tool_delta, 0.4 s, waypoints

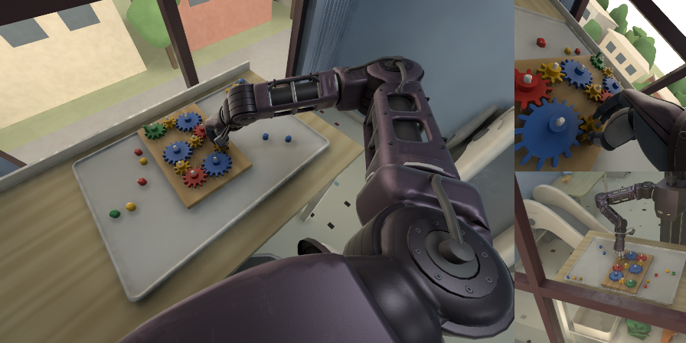R -110 437 363, 0 100 0, -79 0 61, 19, tips 13 22 104, 20 53 105, 5 54 105, -8 36 47, -18 35 43. Base. Camera 495, 0 86 52, 100 0 0

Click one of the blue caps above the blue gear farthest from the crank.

R474482480500500500524t500490500i500514500m500513500r500497504l500498505 B500500500
